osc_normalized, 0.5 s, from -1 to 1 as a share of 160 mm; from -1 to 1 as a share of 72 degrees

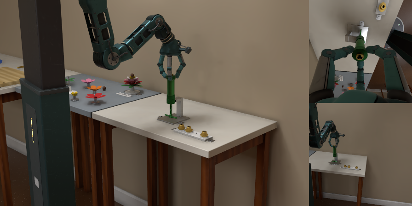R 450 21 203, 0 0 -100, -99 16 0, 37, tips 0 -28 152, 22 13 152, -24 14 152. Base. Camera -654 -1651 663, 50 82 -28, 85 -52 -1

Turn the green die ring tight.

[-0.003, -0.001, 0.001, 0.004, 0.000, -0.790, 0.72, 0.000, -0.026, 0.008, 0.034, 0.021, 0.016, -0.030, 0.020, 0.012, 0.000, 0.000, 0.000]
